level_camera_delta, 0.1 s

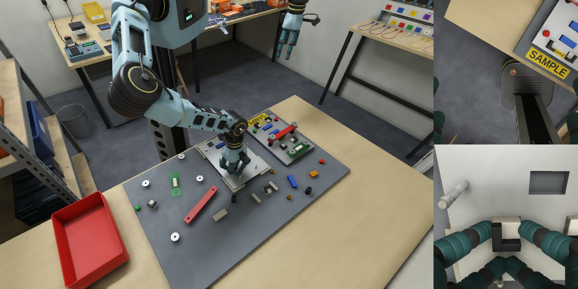R 65 672 473, 8 99 -7, 81 -2 58, 18, tips 19 -17 130, 19 18 130, -19 5 130, -19 -5 130. L 283 401 878, 0 100 0, -42 0 -91, 112, tips 19 66 131, 19 -66 131, -19 -66 131, -19 66 131. Base. Camera 716, -1 75 66, 100 1 0

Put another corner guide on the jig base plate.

R500500500500500500485t500505498i500490496m500492496r500508496 L500500500500500500500
